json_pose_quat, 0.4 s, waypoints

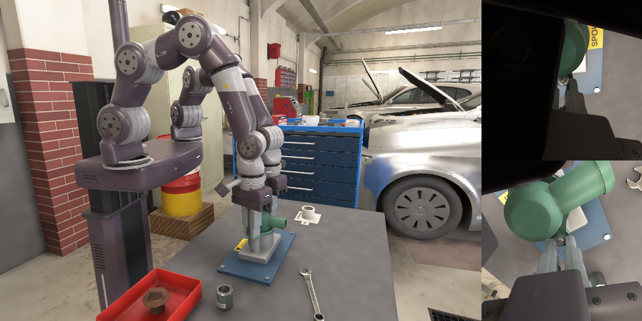R 403 -189 91, 0 0 -100, 88 -48 0, 12. L 428 -79 92, 0 0 -100, -89 47 0, 12. Base. Camera 545 -829 433, -25 94 -23, 97 25 -2
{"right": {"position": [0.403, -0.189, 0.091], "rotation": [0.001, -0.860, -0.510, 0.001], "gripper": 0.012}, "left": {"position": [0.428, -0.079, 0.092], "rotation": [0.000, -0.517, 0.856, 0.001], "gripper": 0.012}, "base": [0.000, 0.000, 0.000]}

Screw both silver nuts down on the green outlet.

{"right": {"rotation": [0.001, -0.861, -0.508, 0.002], "gripper": 0.027}, "left": {"rotation": [0.001, -0.515, 0.857, 0.001], "gripper": 0.027}}
